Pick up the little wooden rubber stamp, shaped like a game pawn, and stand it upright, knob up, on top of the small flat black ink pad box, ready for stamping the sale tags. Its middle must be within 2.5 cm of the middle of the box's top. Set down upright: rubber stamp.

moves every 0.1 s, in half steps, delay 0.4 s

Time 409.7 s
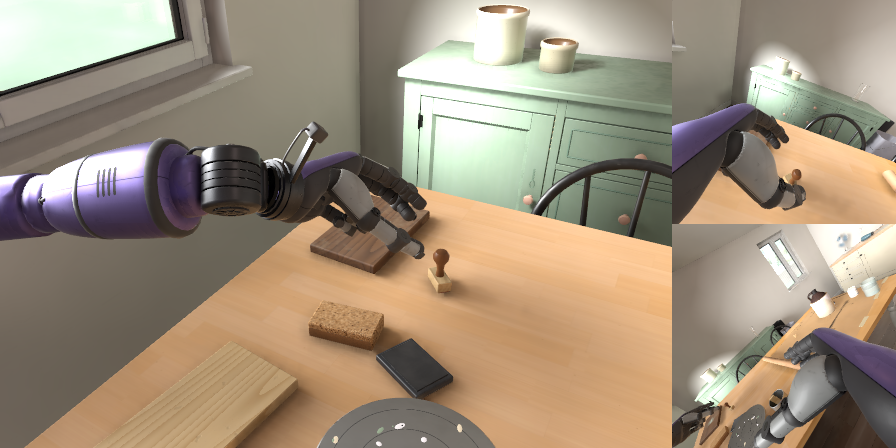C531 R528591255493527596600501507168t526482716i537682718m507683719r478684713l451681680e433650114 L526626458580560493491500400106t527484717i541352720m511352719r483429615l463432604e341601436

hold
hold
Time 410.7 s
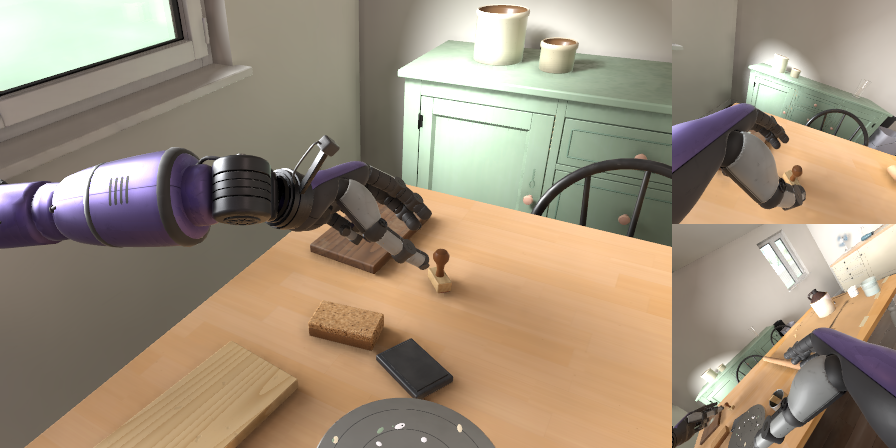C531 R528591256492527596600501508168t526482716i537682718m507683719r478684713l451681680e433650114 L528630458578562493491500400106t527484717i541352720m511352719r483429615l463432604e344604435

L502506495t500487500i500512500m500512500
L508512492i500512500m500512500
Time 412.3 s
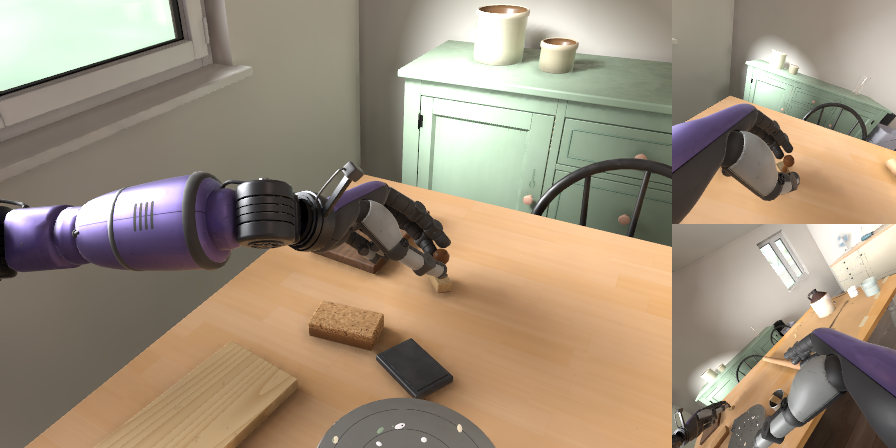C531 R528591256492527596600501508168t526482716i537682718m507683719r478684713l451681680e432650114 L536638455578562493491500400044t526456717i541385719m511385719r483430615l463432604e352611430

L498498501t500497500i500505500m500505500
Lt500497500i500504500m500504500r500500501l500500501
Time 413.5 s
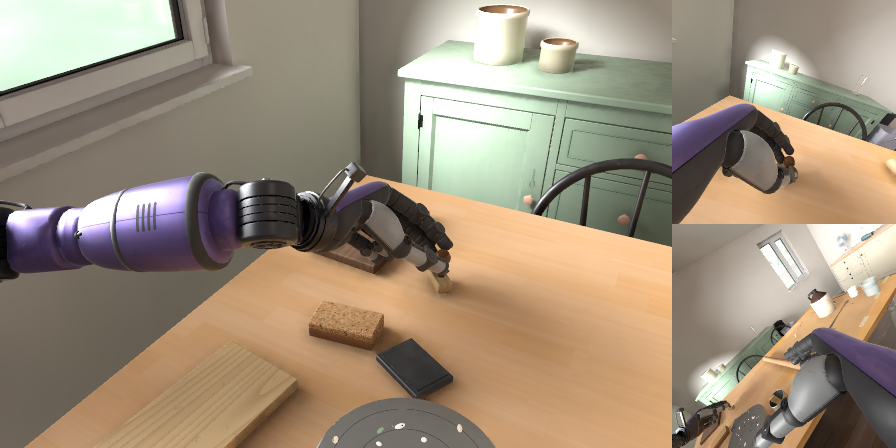C531 R528591256492527596600501508168t526482716i537682718m507683719r478684713l451681680e432650114 L536638455578562493491500400023t527444718i541392719m511398719r483430616l463432605e353612430

Lt500502501i500499501m500504501r500500502l501500502
L498498501t500498500i500501500m500500501r500500503l500501503
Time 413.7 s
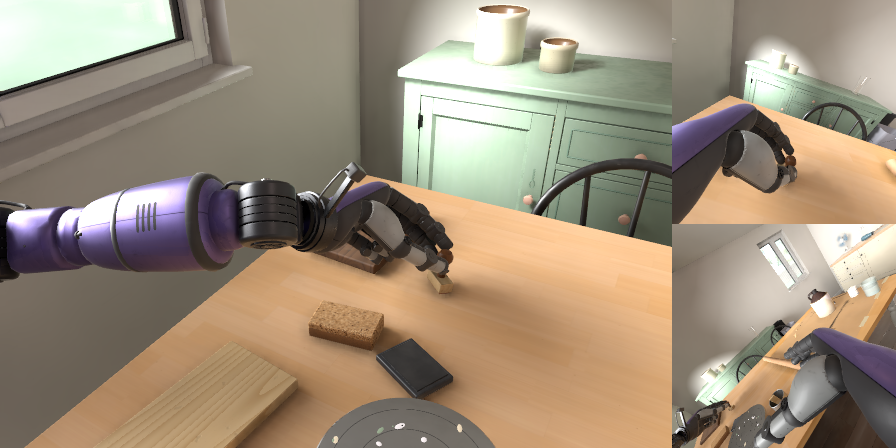C531 R528591256492527596600501508168t526482716i537682718m507683719r478684713l451681680e432650114 L536638455578562493491500400021t526443718i541392720m511399719r483430616l463432605e353612430

Lt501492498i499504499m500501499r499499498l500500498
Lt501490497r500500495l501499496
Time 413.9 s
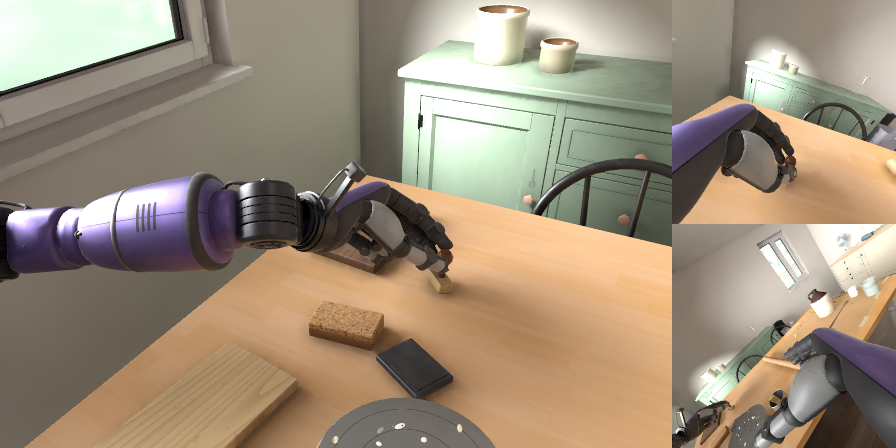C531 R528591256492527596600501508168t526482716i537682718m507683719r478684713l451681680e432650114 L536638455578562493491500400016t527439717i541394719m511401718r483430612l463431601e353612430

Lt500494498i500503499m500501499r500500497
Lt500499500i500501500m500501500r500500502l500501502
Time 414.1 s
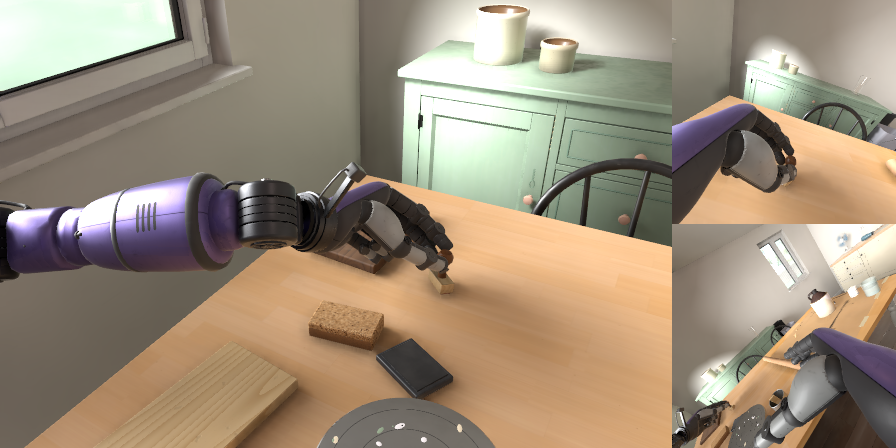C531 R528591256492527596600501508168t526482716i537682718m507683719r478684713l451681680e432650114 L536638455579562493491500400016t527440717i541393720m511402719r483430613l463431602e353612430

Lt500503501i500499500m500500501r500500504l499501503
Lt500505501i500498500m500498501l500500503
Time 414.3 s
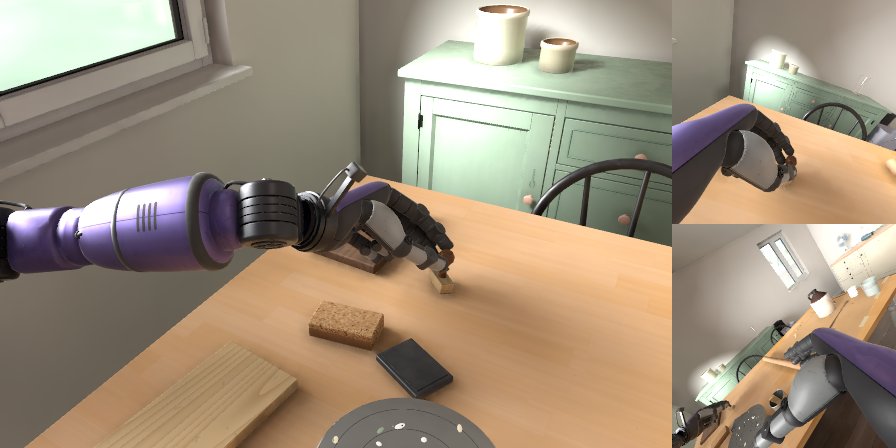C531 R528591256492527596600501508168t526482716i537682718m507683719r478684713l451681680e433650114 L537638455578562493491500400014t527438717i541393719m511402718r483429612l463431601e353612430

Lt500505501i500496500m500496501l500500502
Lt500506500i500495500m500495500
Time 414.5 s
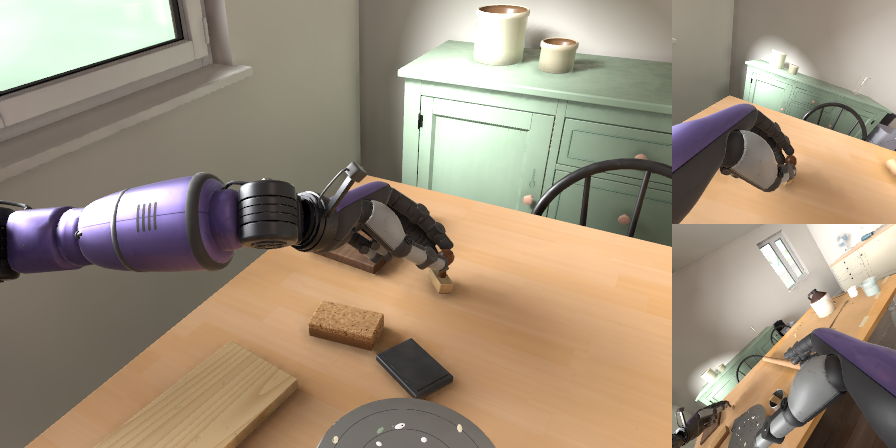C531 R528591256492527596600501508168t526482716i537682718m507683719r478684713l451681680e433650114 L536638455578562493491500400014t527437716i541393719m511401718r483430610l463431599e353612430

Lt500509500i500492500m500485500r500500501l501500501
Li500496500
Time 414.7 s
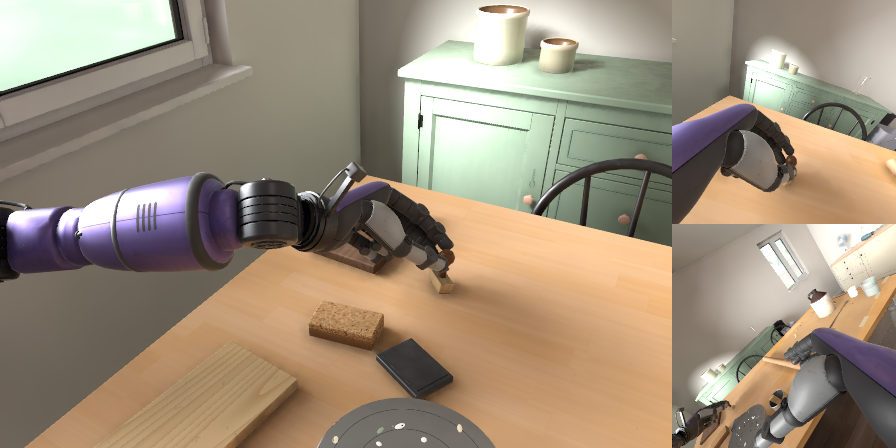C531 R528591256492527596600501508168t526482716i537682718m507683719r478684713l451681680e433650114 L537638455579562493491500400015t527439717i541393720m511402719r483430612l462432602e353612430

hold
Lt500502500r500500501
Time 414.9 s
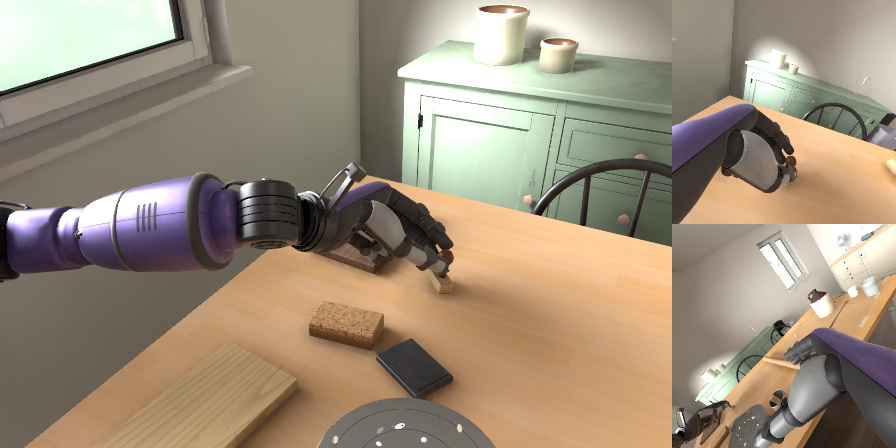C531 R528591256492527596600501508168t526482716i537682718m507683719r478684713l451681680e433650114 L536638455578562493491500400020t526442718i541391720m511400719r483430614l462431603e353612430

hold
L497498499
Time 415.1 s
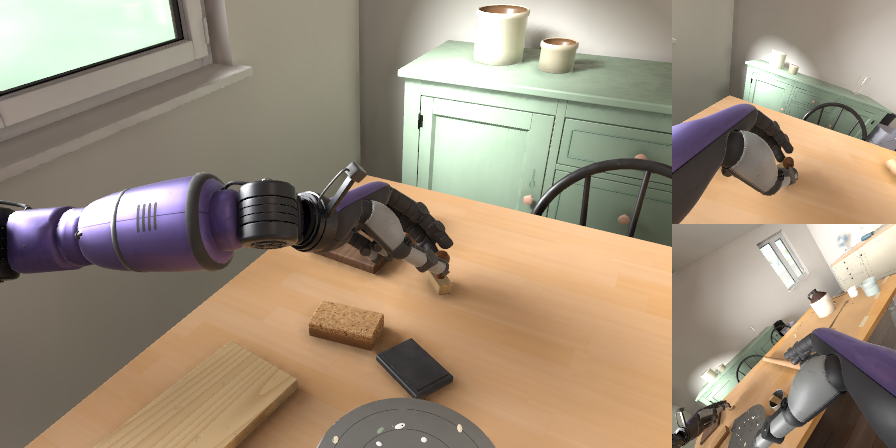C531 R528591256492527596600501508168t526482716i537682718m507683719r478684713l451681680e433650114 L536638455578562493491500400034t526448717i541385720m511390719r483430615l463431604e353612430

L497500499
L498500496
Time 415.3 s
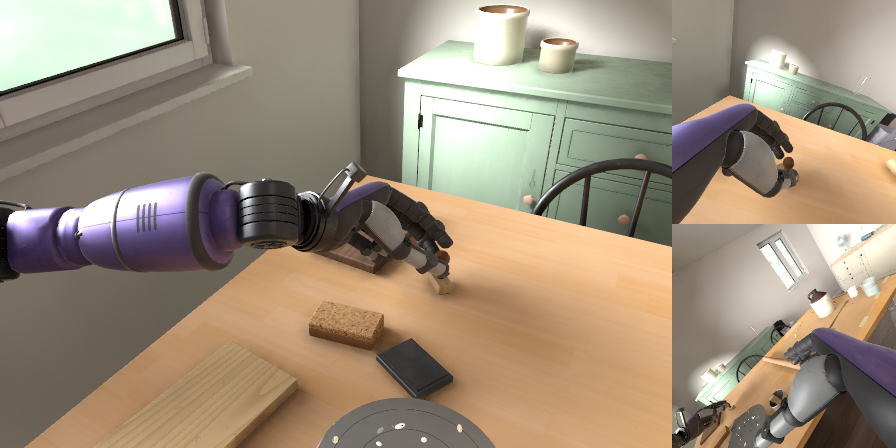C531 R528591256492527596600501508168t526482716i537682718m507683719r478684713l451681680e433650114 L537638455578562493491500400039t526450717i541385720m511385719r483429615l463431604e353612430

L498500496
L498500496
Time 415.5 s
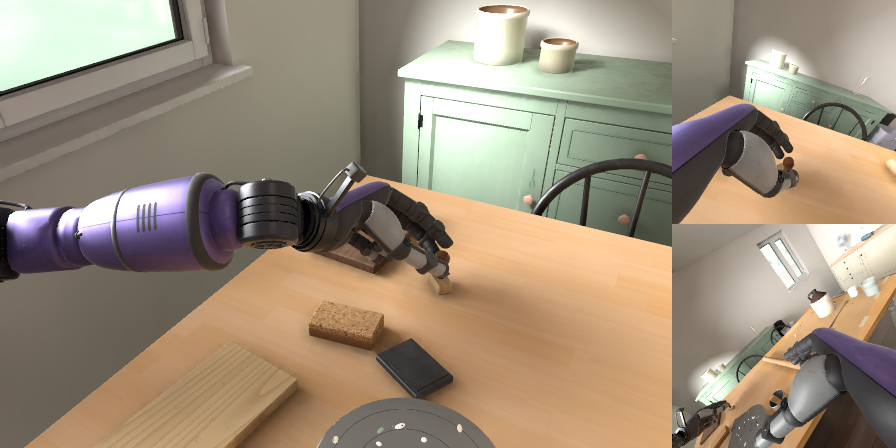C531 R528591256492527596600501508168t526482716i537682718m507683719r478684713l451681680e433650114 L537638455578562493491500400040t526451717i541385720m511385719r483430615l463431604e353612430

L498500496
L498500496
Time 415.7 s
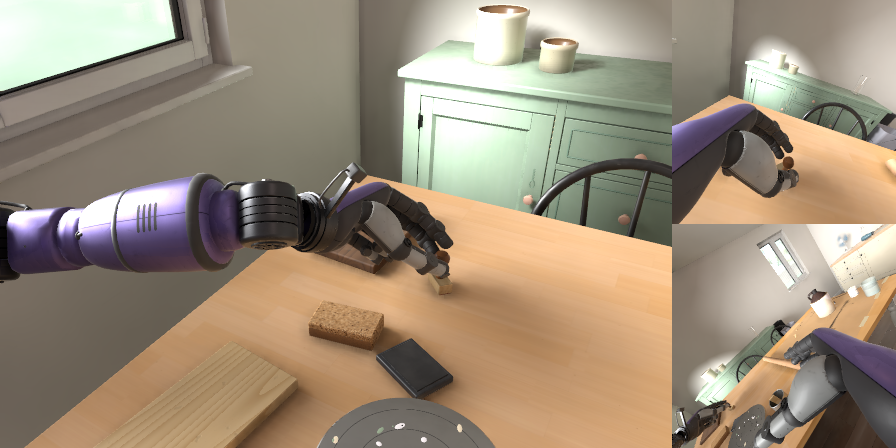C531 R528591256492527596600501508168t526482716i537682718m507683719r478684713l451681680e433650114 L537639455578562493491500400040t526451717i541385720m511385719r483430615l463431604e353612430

L499500498
hold
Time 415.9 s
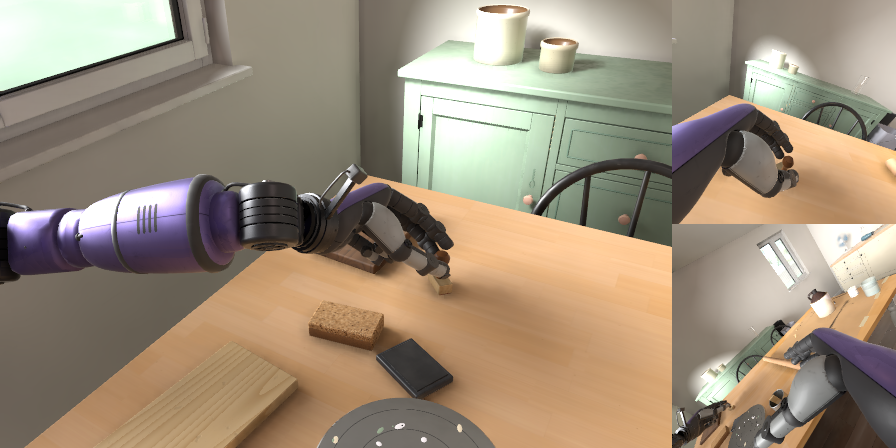C531 R528591256492527596600501508168t526482716i537682718m507683719r478684713l451681680e433650114 L537639454578562493491501400040t526451717i541385720m511385719r483430615l463431604e353612429

hold
hold
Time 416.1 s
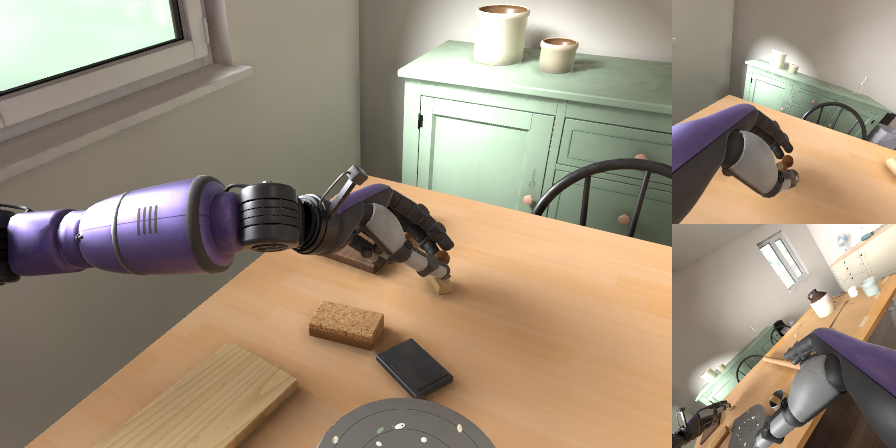C531 R528591256492527596600501508168t526482716i537682718m507683719r478684713l451681680e433650114 L537639454578562493491501400040t526451717i541385720m511385719r483430615l463431604e353612429

Lt500495500i500506500m500505500
hold
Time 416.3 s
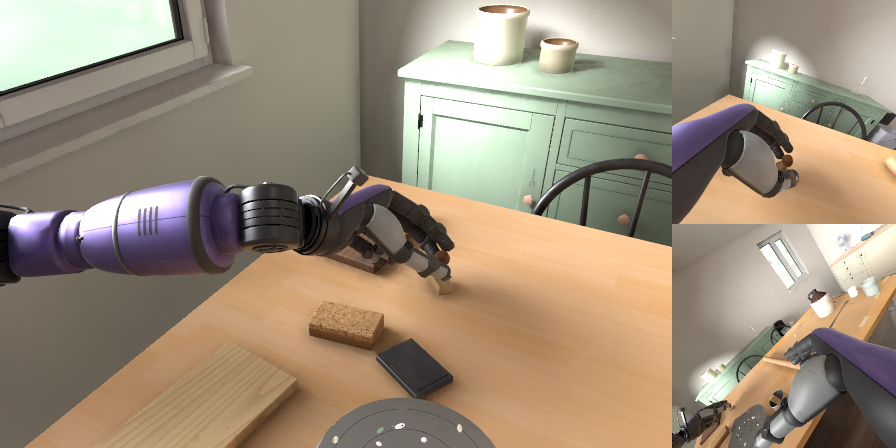C531 R528591255492527596600501508168t526482716i537682718m507683719r478684713l451681680e433650114 L537639454578562493491501400040t526451717i541385720m511385719r483430615l463431604e353613429

Li500506500m500506500
Lt500496500i500506500m500506500
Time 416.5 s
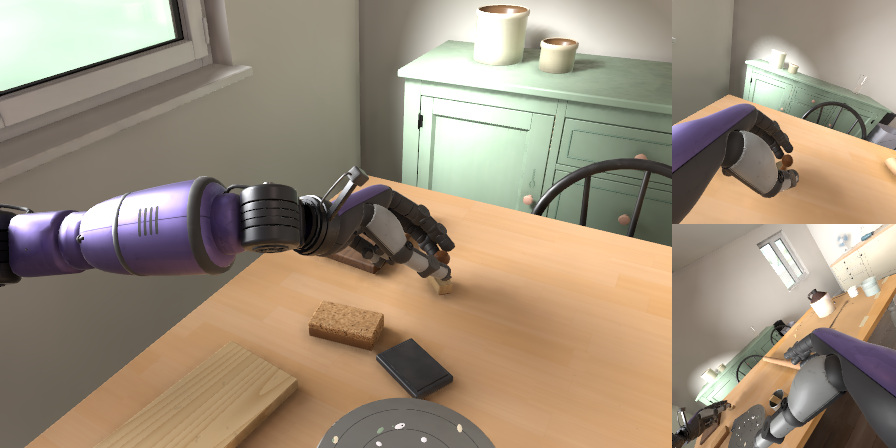C531 R528591256492527596600501508168t526482716i537682718m507683719r478684713l451681680e433650114 L537639454578562493491500400040t526451717i541385720m511385719r483430615l463431604e354613429

Li500506500m500506500
Lt500497500i500506500m500506500
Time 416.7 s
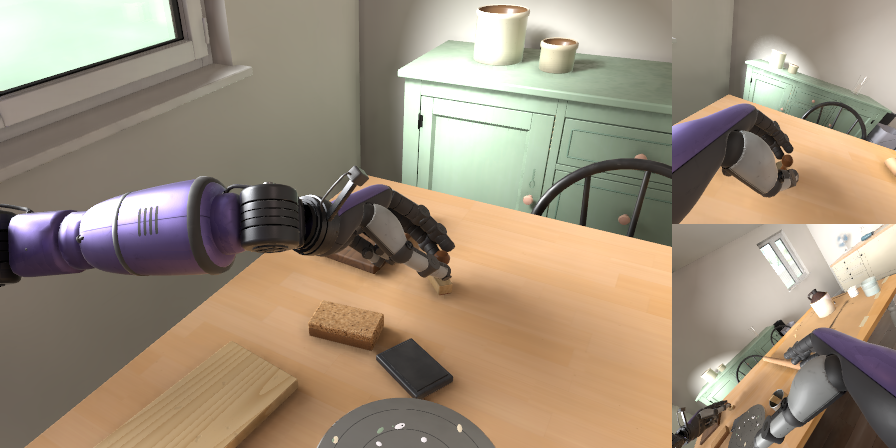C531 R528591256492527596600501508168t526482716i537682718m507683719r478684713l451681680e433650114 L537639454579562493491500400038t526450717i541386720m511386719r483430615l463431604e354613429

Lt500496500i500499499m500506499
Lt500501500m500506499
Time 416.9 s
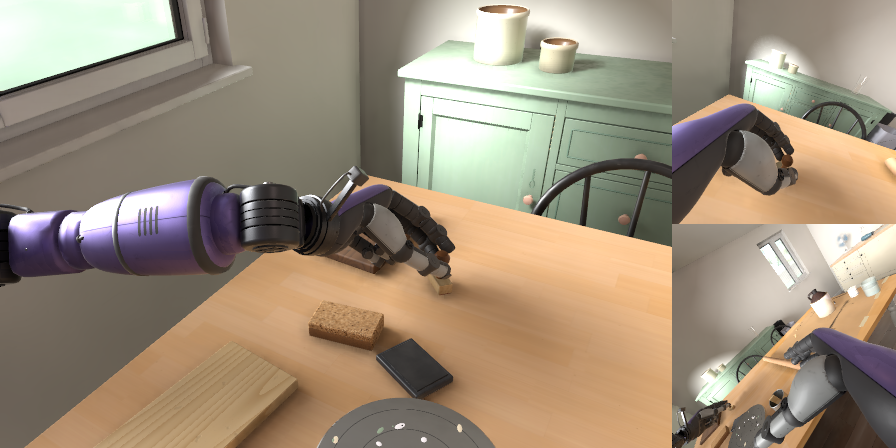C531 R528591256492527596600501508168t526482716i537682718m507683719r478684713l451681680e432650114 L537639454578562493491500400029t526446717i541391720m511391720r483430615l463431604e354613429

Lt500499500i500503500m500501500
Lt500493498i499507499m500503498r499500498l500500499
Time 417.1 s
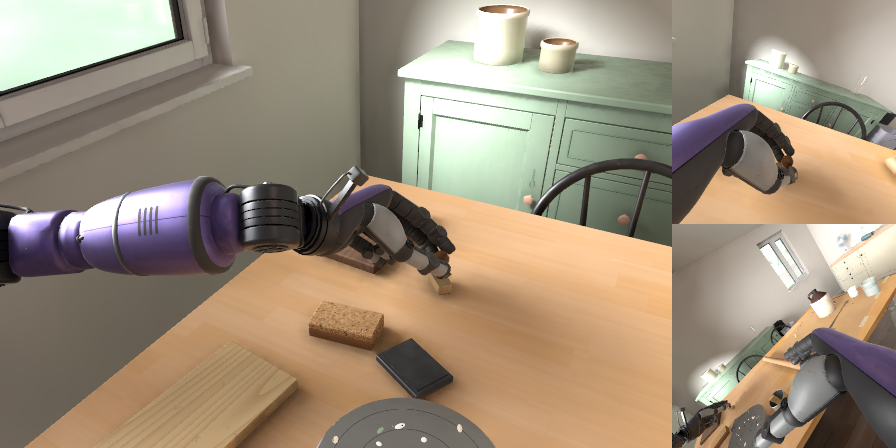C531 R528591256492527596600501508168t526482716i537682718m507683719r478684713l451681680e432650114 L537639454579562493491500400023t526444718i542395720m511395720r483430615l463431604e354613429

Lt501487497i499509499m500503498r499500495l501500496
Lt501490497i499506498r500500495
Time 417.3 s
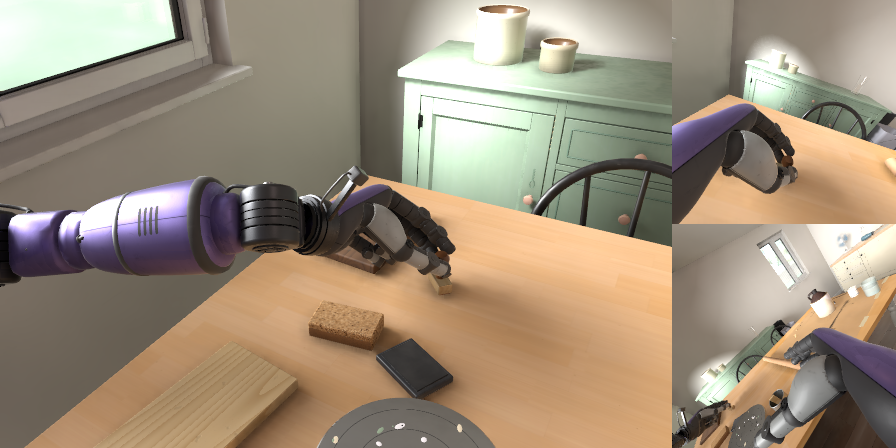C531 R528591256492527596600501508168t526482716i537682718m507683719r478684713l451681680e432650114 L537639454579562493491500400021t527443718i542395719m511397719r483430615l463431604e354613429

L496498502t501489497i499506498r500500495l501499496
Lm499504499r500499495l501499496
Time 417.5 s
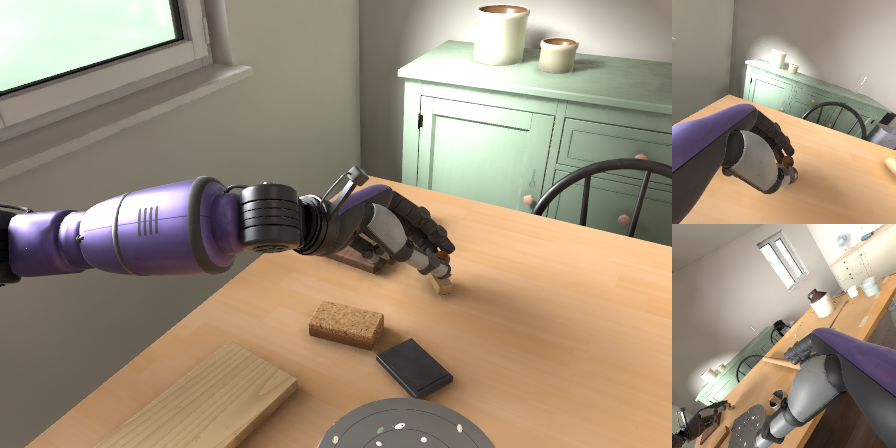C531 R528591256492527596600501508168t526482716i537682718m507683719r478684713l451681680e432650114 L537639454578562493491500400021t527445718i542396720m511398720r483430615l463431604e354613429

L496496502r500499495l501499496
Lr500499495l501499496
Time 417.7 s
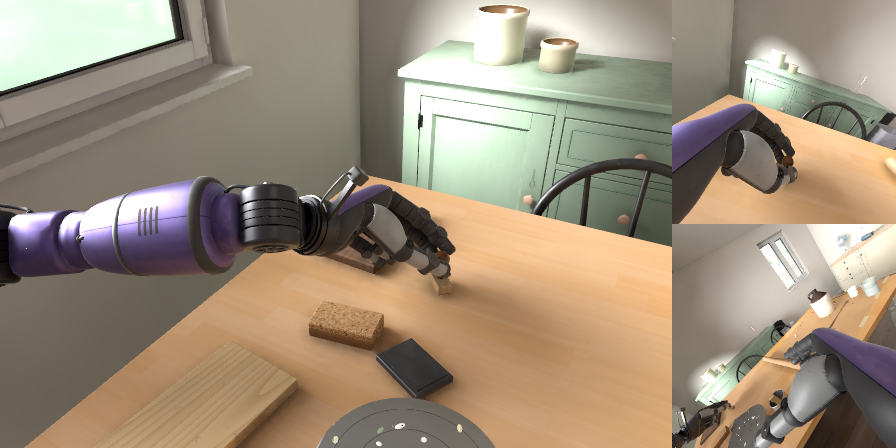C531 R528591256492527596600501508168t526482716i537682718m507683719r478684713l451681680e432650114 L537639454578562493491500400019t526443718i542397720m511399719r482430613l463431602e354613429

Lr500499495l500499496
hold
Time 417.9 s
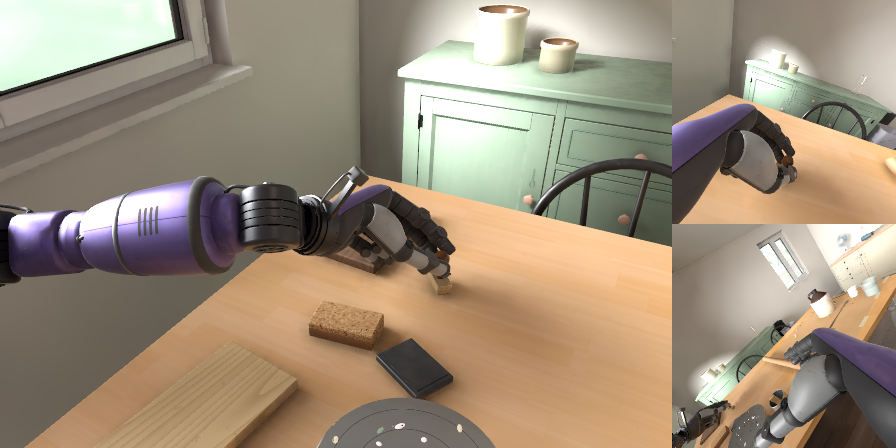C531 R528591256492527596600501508168t526482716i537682718m507683719r478684713l451681680e432650114 L537639454578562493491500400019t526442717i542397720m511399719r483430610l463431599e353613429

Lr499499495l500499496
hold
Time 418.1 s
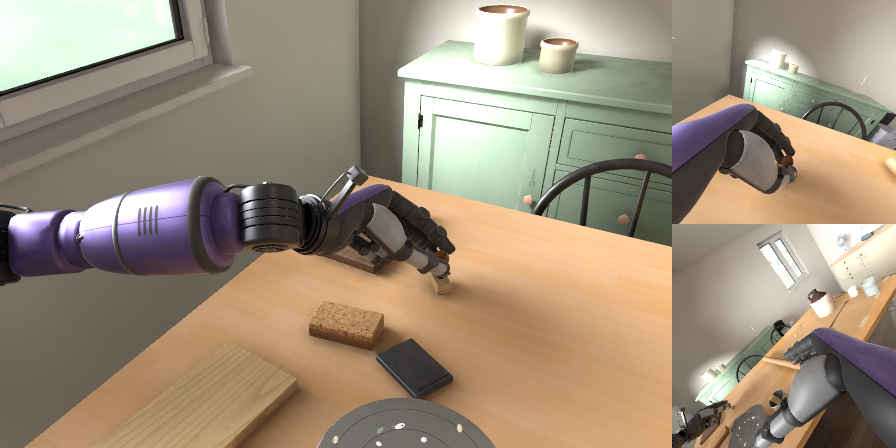C531 R528591256492527596600501508168t526482716i537682718m507683719r478684713l451681680e433650114 L537639454579562493491500400018t526442717i542397720m510399719r483429606l463430596e353613429

Lr499498497l500499497
hold
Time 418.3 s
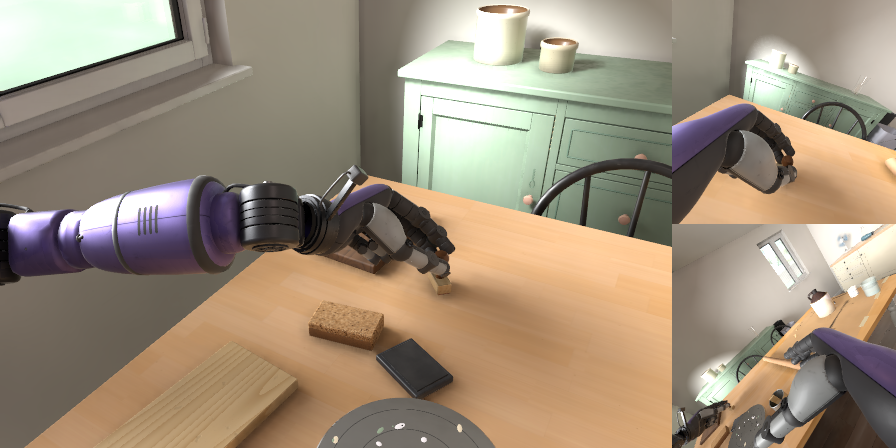C531 R528591256492527596600501508168t526482716i537682718m507683719r478684713l451681680e433650114 L537639454578562493491500400018t526442717i542397720m510399719r483429603l463429593e353613429

Li499507498r500497499l500499499
hold
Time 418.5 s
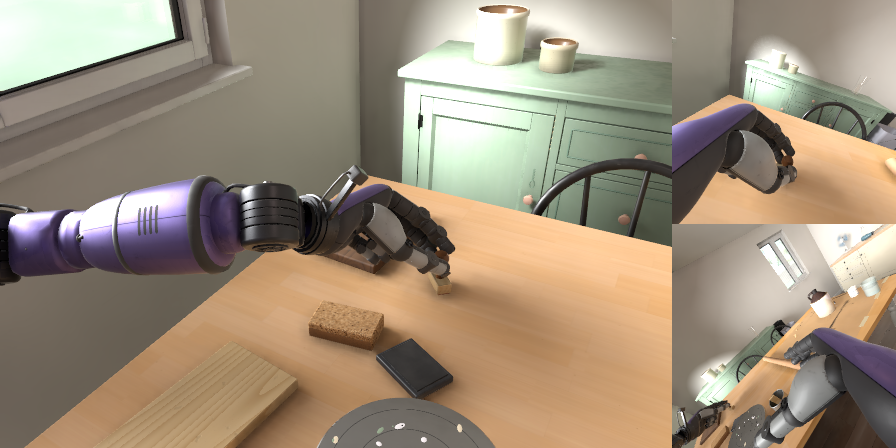C531 R528591256492527596600501508168t526482716i537682718m507683719r478684713l451681680e433650114 L537639454578562493491500400018t526442717i542397720m510399719r483428601l462428591e353613429

Lr499498499
L497490497
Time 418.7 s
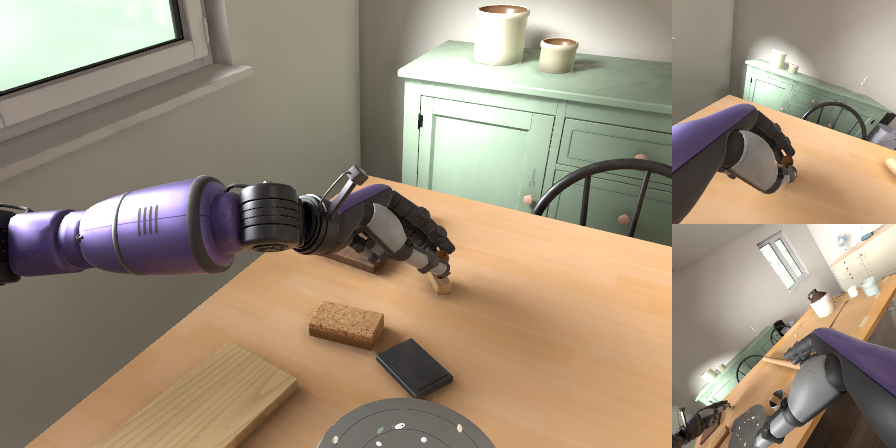C531 R528591256492527596600501508168t526482716i537682718m507683719r478684713l451681680e433650114 L537639454578562493491500400018t526442717i542397720m510399719r483428599l462428590e353613429

L495476493500502500500
L489458479500504500500m500504498r500499499e515486511
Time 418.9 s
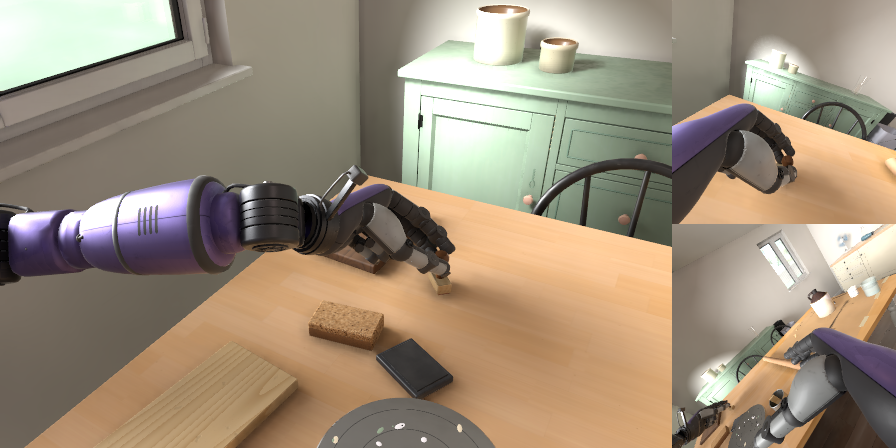C531 R528591256492527596600501508168t526482716i537682718m507683719r478684713l451681680e433650114 L537639454578562493491500400018t526442717i542397720m510399719r482427599l462427589e353613429

L481444458500508500500
L471444436501510502500i498506498
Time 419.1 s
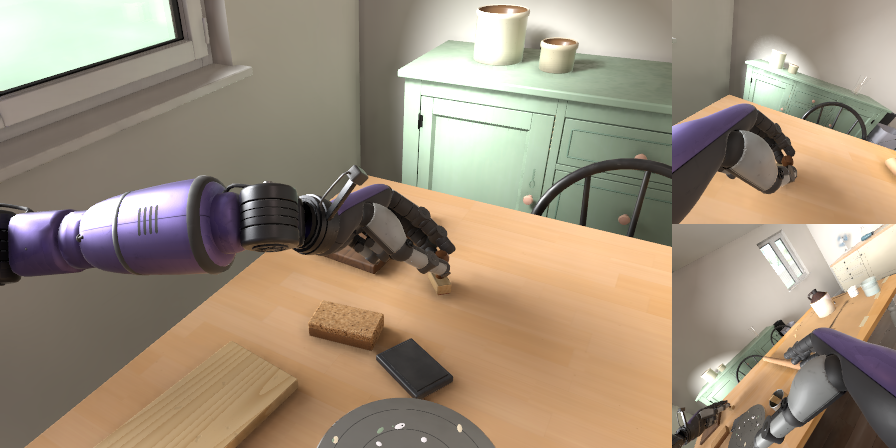C531 R528591256492527596600501508168t526482716i537682718m507683719r478684713l451681680e433650114 L537639454578562493491500400018t526442717i542397720m510399719r482425598l461427589e353613429

L468456418499510503500t502488497i498507498m500505498
L467470410498510501500t502487497i498508498e500500500
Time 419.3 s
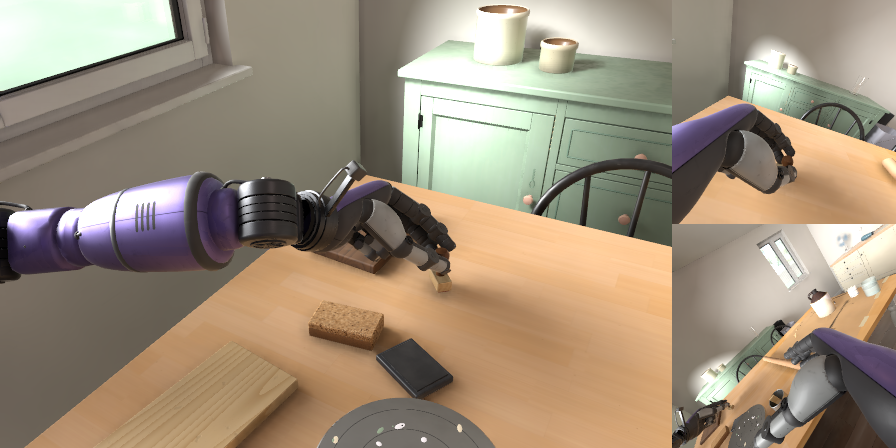C531 R528591256492527596600501508168t526482716i537682718m507683719r478684713l451681680e433650114 L537637453579561493490500400018t526442717i542397720m510399719r482425598l461427589e353612429

L467484405500512500500t502486496i498508497m500506497e495502498
L465494404500514500500e495508493
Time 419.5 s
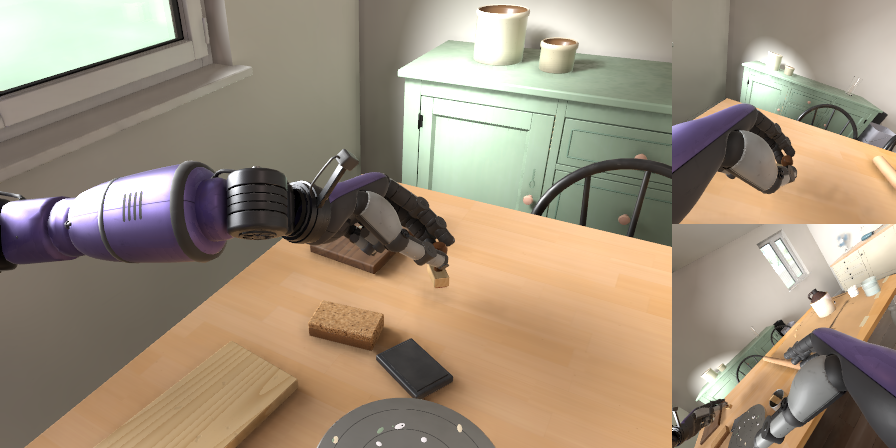C531 R528591256492527596600501508168t526482716i537682718m507683719r478684713l451681680e433650114 L535631449579561491488501401017t526442717i542398719m510399719r482425598l461427589e351609432

L464502402498514501500i498509497e496514491
L466514408496514502500e497518488
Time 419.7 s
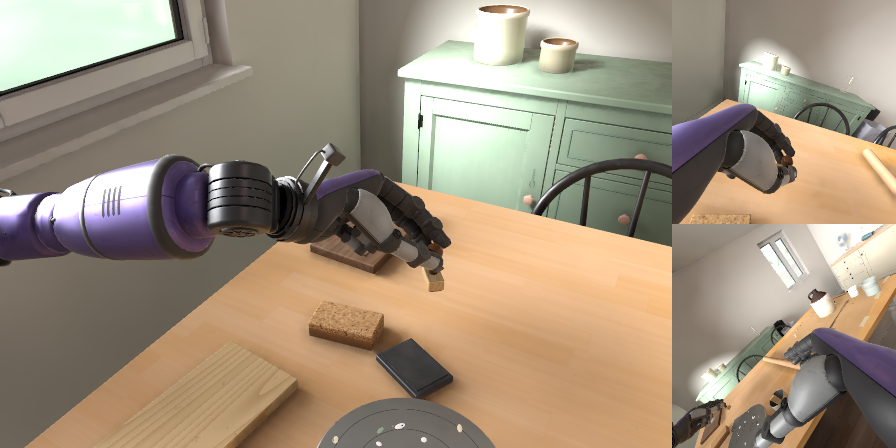C531 R528591256492527596600501508168t526482716i537682718m507683719r478684713l451681680e433650114 L531625437578562488484501401017t526442717i542398720m510399719r482425598l461427589e349608433

L470522417498512501500e498522486
L478526436498510501500
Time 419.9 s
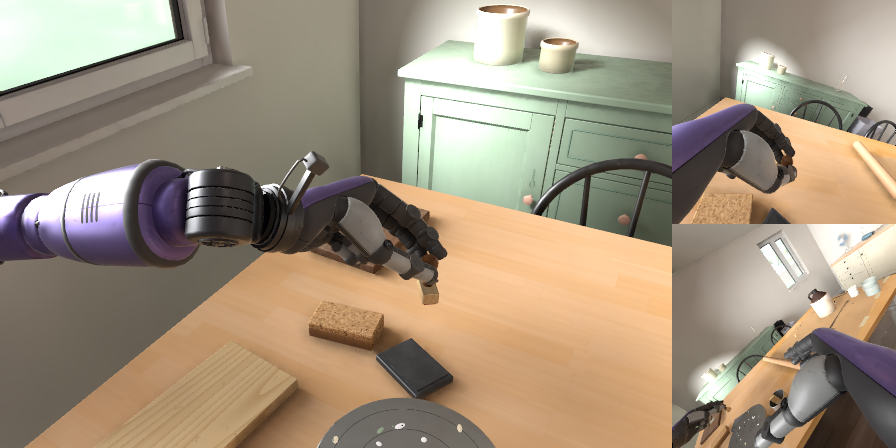C531 R528591256492527596600501508168t526482716i537682718m507683719r478684713l451681680e433649114 L528624430577562486482501402017t527441717i542398720m510399719r482425598l461427589e347607433

L485526459498508501500
L492518480498508501500
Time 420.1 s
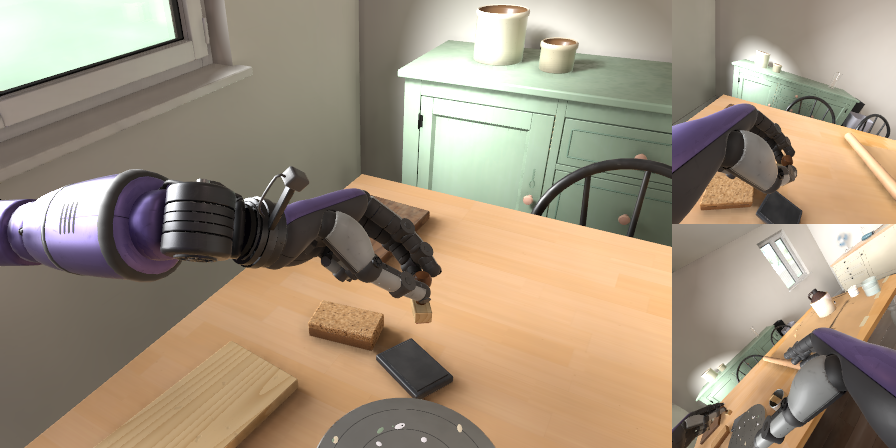C531 R528591256492527596600501508168t526482716i537682718m507683719r478684713l451681680e433650114 L524624419577562483478501402017t527441717i542398719m511399719r482425598l461427589e344608432

hold
L496500500
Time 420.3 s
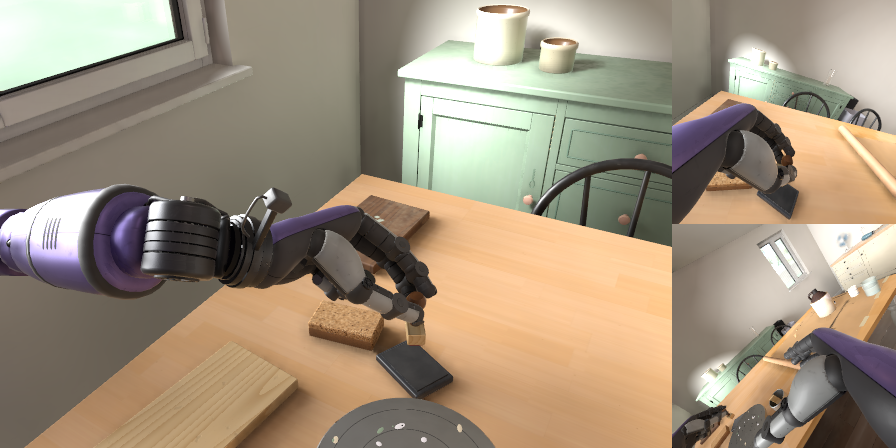C531 R528591256492527596600501508168t526482716i537682718m507683719r478684713l451681680e433650114 L520627408576562480474501403017t527441717i542398720m511399719r482425598l461427589e342610430

Lt501489497i498508497m500504498
Lt501491498i499507498m500503499
